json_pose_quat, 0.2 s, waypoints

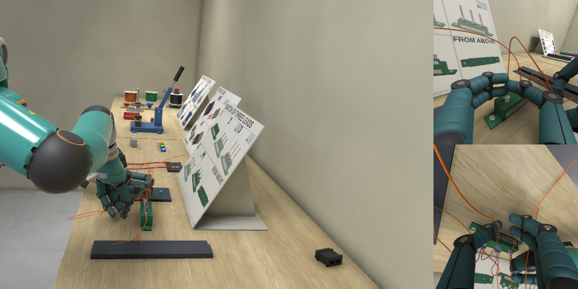R 410 -27 31, 23 18 -96, -61 79 0, 11, tips 0 -15 146, 12 14 146, -12 13 146. L 480 35 66, 75 -66 -2, -66 -75 4, 0, tips 0 7 130, 12 -4 131, -12 -4 131. Base. Camera 421 -1020 435, 21 95 -22, 98 -19 9
{"right": {"position": [0.410, -0.027, 0.031], "rotation": [0.142, -0.321, 0.935, 0.047], "gripper": 0.011, "thumb": [0.000, -0.015, 0.146], "index": [0.012, 0.014, 0.146], "middle": [-0.012, 0.013, 0.146]}, "left": {"position": [0.480, 0.035, 0.066], "rotation": [0.259, 0.673, -0.237, 0.651], "gripper": 0.000, "thumb": [0.000, 0.007, 0.130], "index": [0.012, -0.004, 0.131], "middle": [-0.012, -0.004, 0.131]}, "base": [0.000, 0.000, 0.000]}

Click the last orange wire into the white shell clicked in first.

{"left": {"position": [0.480, 0.034, 0.065], "rotation": [0.260, 0.673, -0.236, 0.651], "thumb": [0.000, 0.003, 0.127], "index": [0.012, 0.000, 0.129], "middle": [-0.012, 0.000, 0.129]}}
